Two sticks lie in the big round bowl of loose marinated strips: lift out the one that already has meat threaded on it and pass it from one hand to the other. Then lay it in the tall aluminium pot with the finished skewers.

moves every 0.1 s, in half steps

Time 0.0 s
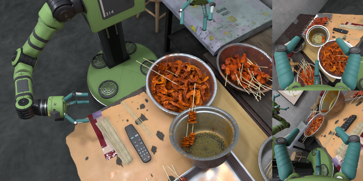C561 R438690341597522511507518402102e360689400 L543646394487542410401500514102e577675482

R500500500500500500460
R507502510500498503460
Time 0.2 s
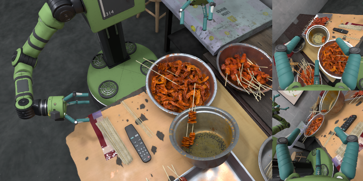C561 R439690341597522511507518402098e360689400 L543646394488542410401500514102e577675482

R518508527499496507460
R537514551497492514460
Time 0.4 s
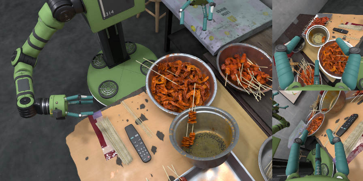C561 R440691343596524512508518402054e360689400 L543646394487542410401500514102e577675482

R549522572494488520464
R563526587494484525500
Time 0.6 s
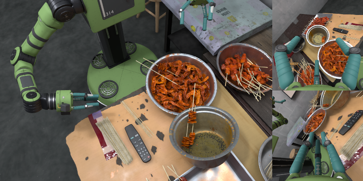C561 R445693350594531515511517402022e359688401 L543646394487542410401500514102e577675482

R569530592496482527500
R575532592494482528500
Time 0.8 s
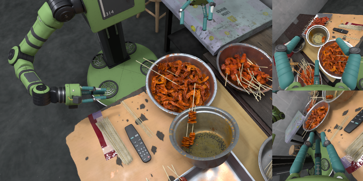C561 R452696358590539520515517402022e357686401 L543646394488542410401500514102e577675482

R576536588494480528500
R579538585493480530500
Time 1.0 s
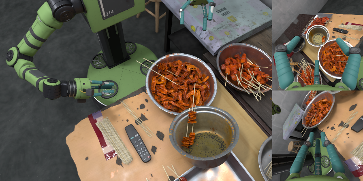C561 R458699366585547525519516403022e357684398 L543646394488542410401500514102e577675482

R580540584493480530500e538504442
R577538587493482530500e555522445
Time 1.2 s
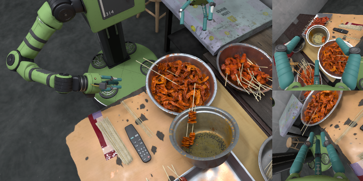C561 R466703374578555529524516404022e360683393 L543646394488542410401500513102e577675482

R572532592494482528500
R566526598496484527500
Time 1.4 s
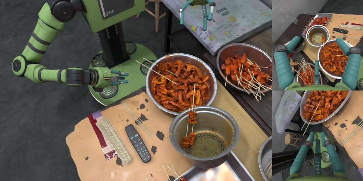C561 R472705382572562532527517405022e366687388 L543646394488542410401500513102e577675482

R560520604494484525500
R552516598494486523500
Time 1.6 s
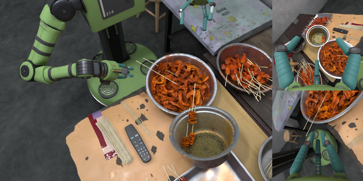C561 R476707389567566534530517406022e373691385 L543646394488542410401500513102e577675482

R539510585496488518500
R531506574496490516500e585554500
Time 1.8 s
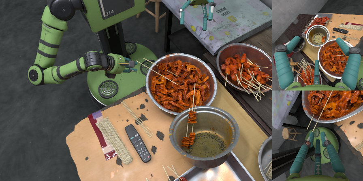C561 R481708398560572535533518407022e381694382 L543646394488542410401500513102e577675482

R525504562499492513500e597580539
R522504557497492511500e606594567
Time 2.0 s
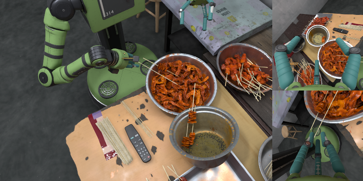C561 R483709404556574536535518408022e389700384 L543646394488542410401500514102e577675482

R517504543e590574568
R511502528499496507500e558546544
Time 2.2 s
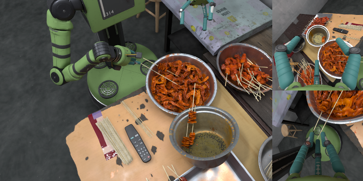C561 R484709408554576536536518408022e397708391 L543646394488542410401500514102e577675482

Re531520523
R501500504
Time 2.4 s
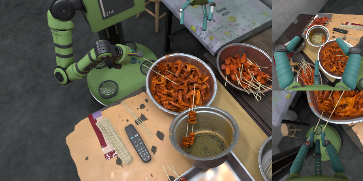C561 R485709409553577537536519409022e401710393 L543646394487542410401500514102e577675482

R501500501500500500500
hold
hold
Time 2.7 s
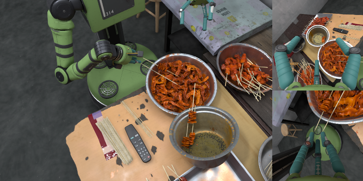C561 R485709409553577537536519409022e402710394 L543646394487542410401500514102e577675482

hold
R508512506
R517524511
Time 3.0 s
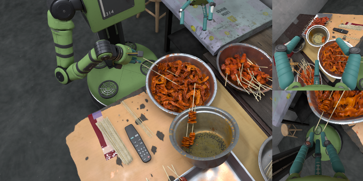C561 R485709409553577537536519409022e402711394 L543646394487542410401500514102e577675482

R528540520
R532546524
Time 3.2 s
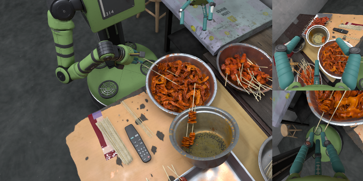C561 R487712410553577537536519409022e402712396 L543646394487542410401500514102e577675482

R532546524
R530542521
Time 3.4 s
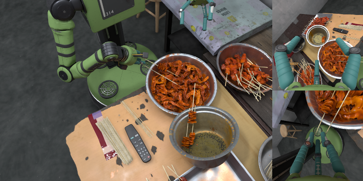C561 R490717413553577537536519409022e403713398 L543646394487542410401500514102e577675482

R523532517
R515524513
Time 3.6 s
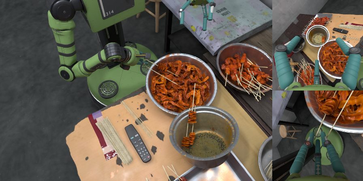C561 R493720414553577537536519409022e404714400 L543646394487542410401500514102e577675482

R510514507
hold
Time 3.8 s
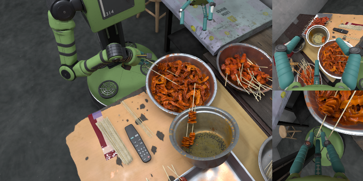C561 R494722415553577537536519409022e404714401 L543646394487542410401500514102e577675482

hold
hold
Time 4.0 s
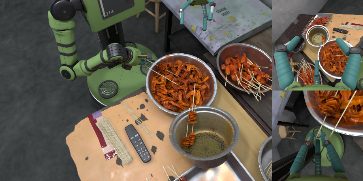C561 R494722415553577537536519409022e404714401 L543646394487542410401500514102e577675482

R499500501500500500478 L500500500500500500460
L500500500500500500460
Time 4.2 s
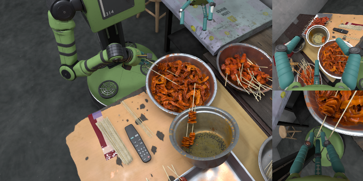C561 R494722415553577537536519409022e404714401 L543646394487542410401500514102e577675482

R499500499 L500500500500500500460
L500500500500500500460
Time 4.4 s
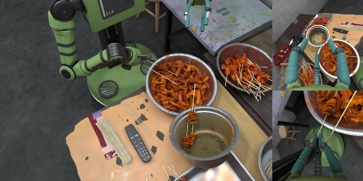C561 R494722415553576537536519409006e404714402 L543646394487542410401500514053e577675482

L500500500500500500460
R500500500 L500500500500500500473
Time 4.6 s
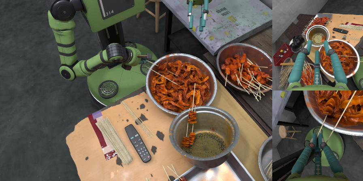C561 R494722415553577537536519409006e404714401 L543646394487542410401500514027e577675482

hold
hold
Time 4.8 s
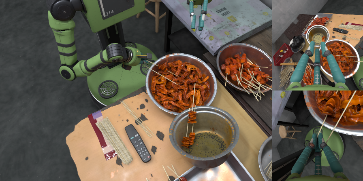C561 R494722415553577537536519409006e404714401 L543646394487542410401500514021e577675482

R500496500 L499502499
R500482500 L489514489501506496500
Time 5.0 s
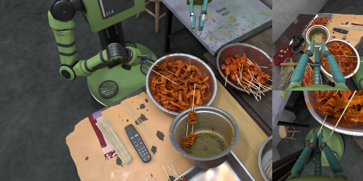C561 R494722415553577537536519409006e404714401 L543646393487542410401500514022e577675482

R503460497 L477530474504512490500
R503432489500502500500e550498482 L463548457509518483500
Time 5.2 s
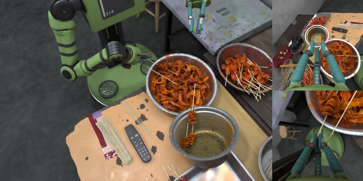C561 R494718415553577537536519409006e406714400 L541649391485544411402503518022e577676481

R504412470500504500500e578504496 L454562447510524479500
R502418439500508500500e575498488 L447572440513528476500
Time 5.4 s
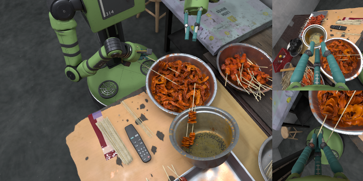C561 R494710412554576536534519408006e411714399 L537655386482548414404509525022e576677476

R502436408500510500500e554486469 L444576437511530475500
R501462384500514500500e512470438 L442576436511530475500
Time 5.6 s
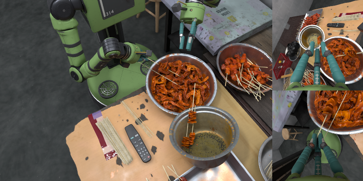C561 R494704404555577534531519407006e417713397 L532661381478552418407515534022e575679470

R503478373501516499500e485462428 L441578435513530473500
R502490368501516499500e476462433 L442576436513530473500
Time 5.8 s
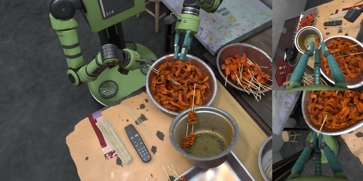C561 R495703393556576532527520406006e417710391 L527668375475558422412521543022e573680464

R502492368501516499500 L442576436513530473500
R502492368500516500500 L442578436513532473500
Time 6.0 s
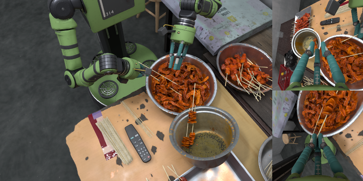C561 R495702381558576530523520405006e415707386 L521675369473563427419526552022e570682457

R502494371500518500500 L442578436513532473500
R502494374499516499500 L444578437511530475500
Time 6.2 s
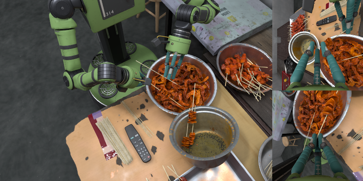C561 R495702370559576527518521404006e415704382 L516682363471568432427530561021e567682451

R502494383499516499500 L447574438511528475500
R502494402499512499500 L452564446510526479500
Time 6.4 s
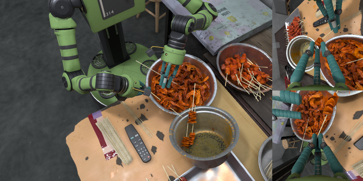C561 R495701359560576525514520403006e416701378 L512689358471572437435533568022e564683445

R502496428500510500500 L461552455507522482500
R502498459 L473536470506514489500
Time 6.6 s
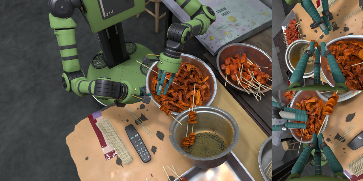C561 R495701353561576523511521403006e416699376 L508693354471575441441534573021e561682440

L485522482503508492500
R500500497497502500500 L492510491
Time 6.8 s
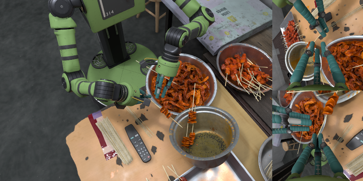C561 R495701352561576523511521403006e417698375 L507695353471576442443535574021e559682438

R500500500 L497504497
hold
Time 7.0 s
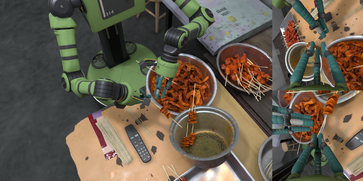C561 R495701352561576522510520402006e416698375 L507695352472577442444535575021e558682437

hold
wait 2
L494512491
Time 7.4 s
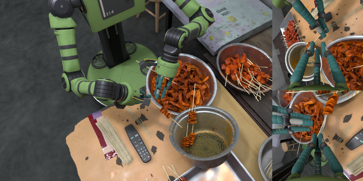C561 R495701352561576522510520403006e416698375 L507695352472577442444535575022e559682437

L489524483
L486534474
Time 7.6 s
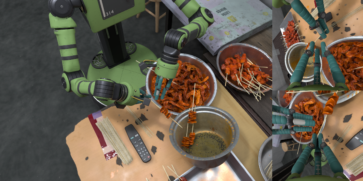C561 R495701352561576522510520402006e416698375 L506697351472577443444535575022e558683437

L485534473
L487530476
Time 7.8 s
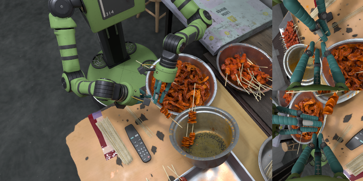C561 R495701352561576522510520402006e416698375 L505700349472577443444535575022e556684436

L489524483500498500500
L494514489
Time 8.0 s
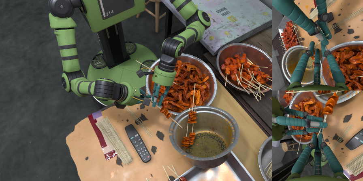C561 R495701352561576522510520403006e416698375 L504702347472577443443535575021e555684435

hold
hold
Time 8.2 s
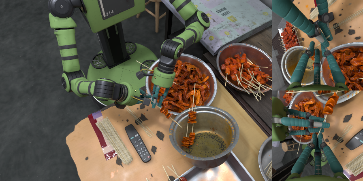C561 R495701352561576522510520403006e416698375 L503703346472577442443535574021e554685434

hold
L500498500500500500478
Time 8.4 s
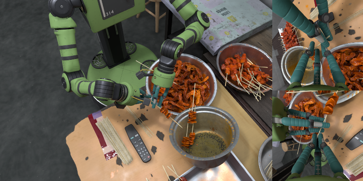C561 R495701352561576522510520403006e416698375 L503703346472577442443535574021e554685434

hold
hold
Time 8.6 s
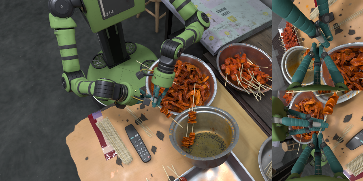C561 R495701352561576522510520403006e416698375 L503703346472577442443535574007e554685434

hold
L501500501
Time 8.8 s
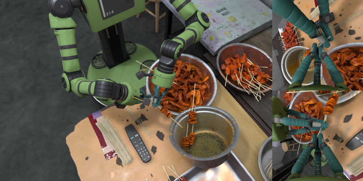C561 R495701352562576522510520403006e416698375 L503703346472577442443535574006e554685434

hold
hold
R499500499500500500514
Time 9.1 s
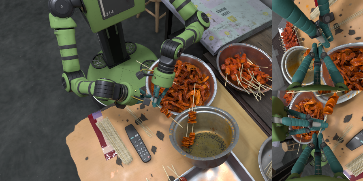C561 R495701352562576522510520403006e416698375 L503703346472577442443535574006e554685434

hold
hold
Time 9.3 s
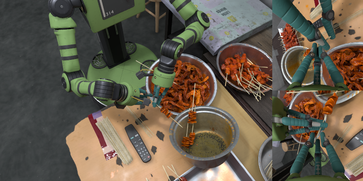C561 R495701352562576522510520403020e416698375 L503703346472577442443535574006e554685434

hold
R492492500 L500500500
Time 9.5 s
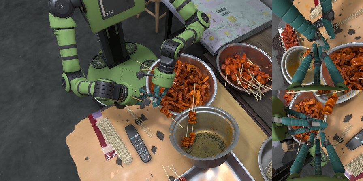C561 R495701352562576522510520403020e416698375 L503703346472577442443535574006e554685434

R476476498
R449460500500506500500e451482484 L503500494499496501500
